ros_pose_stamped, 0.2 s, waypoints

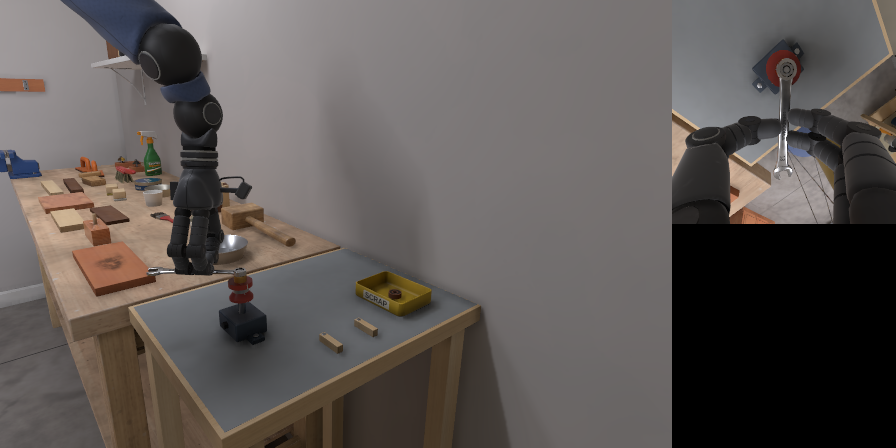R 521 -472 112, -14 -3 -99, -97 -21 14, 5, tips 0 -14 159, 15 13 161, -15 14 161. Base. Camera -61 -886 405, 92 27 -29, 29 -96 1
pose: {position: {x: 0.5215, y: -0.4725, z: 0.1116}, orientation: {x: 0.777, y: -0.625, z: -0.046, w: 0.054}}
gripper: {position: 0.0050}
thumb: {thumb_x: 0.0000, thumb_y: -0.0142, thumb_z: 0.1592}
index: {index_x: 0.0152, index_y: 0.0129, index_z: 0.1612}
middle: {middle_x: -0.0152, middle_y: 0.0138, middle_z: 0.1614}
base: {forward: 0.0000, left: 0.0000, turn_left: 0.000}

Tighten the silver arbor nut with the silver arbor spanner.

pose: {position: {x: 0.5282, y: -0.4705, z: 0.1112}, orientation: {x: 0.749, y: -0.659, z: -0.049, w: 0.052}}
gripper: {position: 0.0000}
thumb: {thumb_x: 0.0000, thumb_y: 0.0021, thumb_z: 0.1492}
index: {index_x: 0.0152, index_y: -0.0035, index_z: 0.1505}
middle: {middle_x: -0.0152, middle_y: -0.0038, middle_z: 0.1504}
